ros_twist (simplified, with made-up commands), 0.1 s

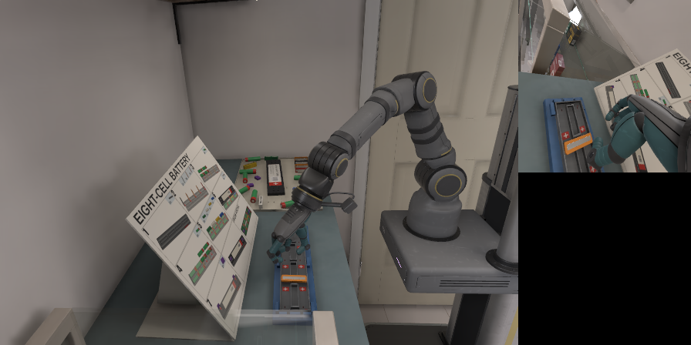R 467 298 945, -1 -1 -100, 84 55 -1, 21, tips 13 16 91, 13 63 92, 5 36 62. Base. Camera 461 853 1389, 9 -91 -41, -100 -8 -6

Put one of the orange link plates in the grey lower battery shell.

twist: {linear: {x: 0.007, y: -0.008, z: 0.000}, angular: {x: 0.00, y: -0.01, z: 0.71}}
gripper: {position: 0.018}
thumb: {thumb_x: 0.000, thumb_y: 0.011, thumb_z: 0.002}
index: {index_x: 0.001, index_y: -0.014, index_z: -0.001}
middle: {middle_x: 0.000, middle_y: 0.000, middle_z: 0.000}
cmd_vel: {linear: {x: 0.000, y: 0.000}, angular: {z: 0.00}}
